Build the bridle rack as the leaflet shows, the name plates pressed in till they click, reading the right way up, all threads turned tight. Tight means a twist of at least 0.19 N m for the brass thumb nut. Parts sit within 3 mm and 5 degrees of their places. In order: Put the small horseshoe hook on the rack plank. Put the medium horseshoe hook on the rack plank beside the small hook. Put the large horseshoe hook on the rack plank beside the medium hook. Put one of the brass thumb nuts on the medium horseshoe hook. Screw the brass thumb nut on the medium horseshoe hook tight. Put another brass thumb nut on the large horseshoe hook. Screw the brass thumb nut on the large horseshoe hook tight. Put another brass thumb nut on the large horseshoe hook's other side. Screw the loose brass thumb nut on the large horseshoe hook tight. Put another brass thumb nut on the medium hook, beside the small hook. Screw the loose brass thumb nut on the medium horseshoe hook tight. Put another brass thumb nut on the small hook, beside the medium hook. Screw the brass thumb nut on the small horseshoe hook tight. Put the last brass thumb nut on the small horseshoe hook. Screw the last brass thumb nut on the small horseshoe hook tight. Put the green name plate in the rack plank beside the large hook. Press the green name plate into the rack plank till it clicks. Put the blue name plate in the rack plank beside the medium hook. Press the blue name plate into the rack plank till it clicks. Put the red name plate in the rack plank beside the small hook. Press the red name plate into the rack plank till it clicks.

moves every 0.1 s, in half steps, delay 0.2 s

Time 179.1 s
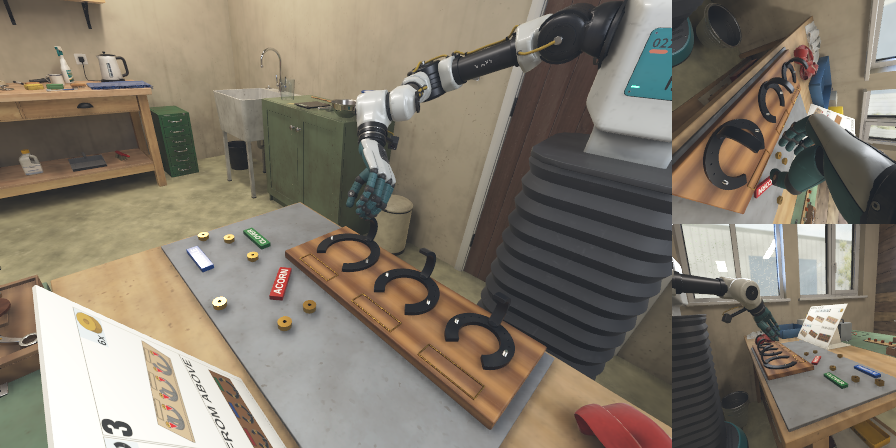C530 R518577402450582472560510421036t515521624i521573626m504573625r487573622l472575609e569523498

hold
hold
R500498496
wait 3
R502498498
Rt500496501i500505501m500496498r500499499
Rt500486502i498515502m500483487r501487493l501494499
Rt500475501i496526500m501473469r501473477l504478490
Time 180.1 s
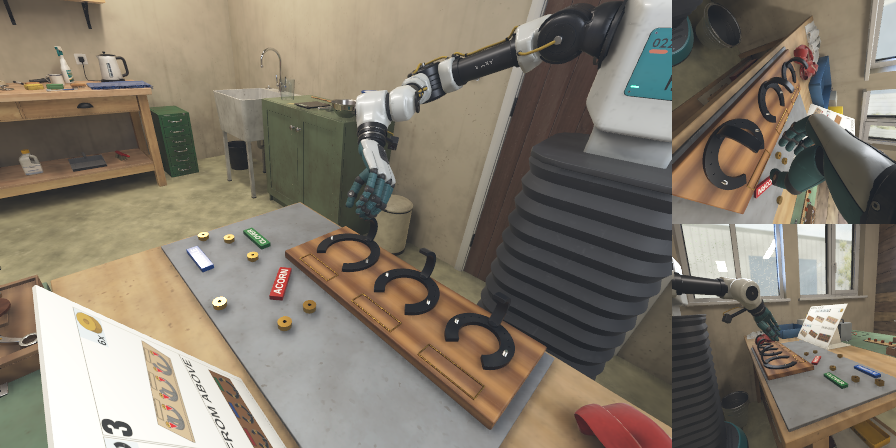C530 R518578402450582472560510421036t515521624i521573626m504573625r487573622l472575609e570524498

Rt501472498i495526497m502476460r502470458l507464469
Rt500480497i496517496m502488467r503482455l505473458
Rt500490497m501497482r502494472l503488463
Rm500499493
Rm500501495r500500498l500500493
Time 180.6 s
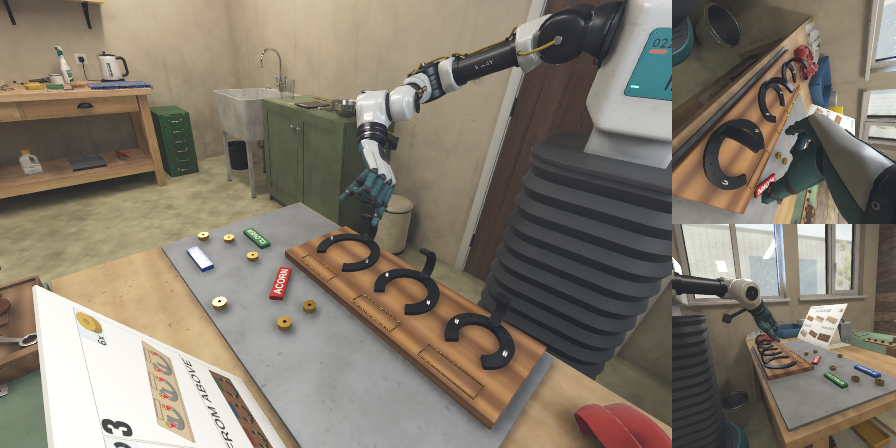C530 R518578402450582472560510421066t515492624i516603625m506543584r490540580l478539580e570524498

Rr500500496l501501497
hold
Rr500500498
Rt500502501i500499500r500500499
R497500488502508498500t500518502i500489502
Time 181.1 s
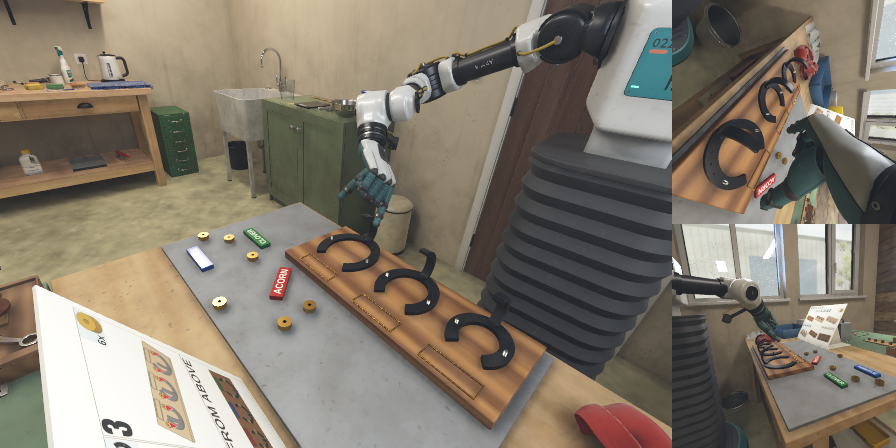C530 R518578402450582472560510421071t515488623i515605624m506544574r490540567l479539560e570524498

R487502473504520494500i500488501
R476504455504536490500i500485501
R469504442505548486500t500509499i500488500
R465506434505556482500t500511500i500488500
R460508426505564480500t500513500i500489500
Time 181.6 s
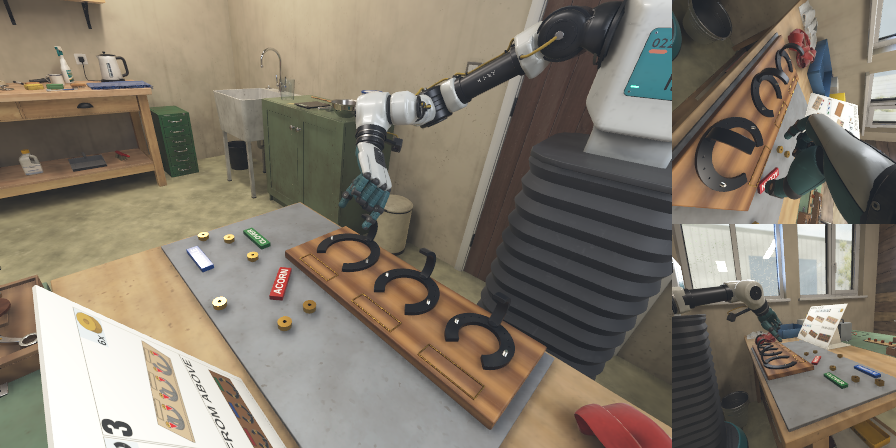C530 R515579397450585481548509413046t515506625i515590625m506544574r490540566l479539559e573539490

R450510413503574476500t500511500i500488500
R445512405499584472500t501512498i501487498m500500499r500501499l500500499
R441512401493588472500t500501500i500496500m500499500r499500500l500499500
R441512403491590474500t501507498i501490498r500500499
R439512405487590475500t502524493i503474492m500500497r500500498l500500498
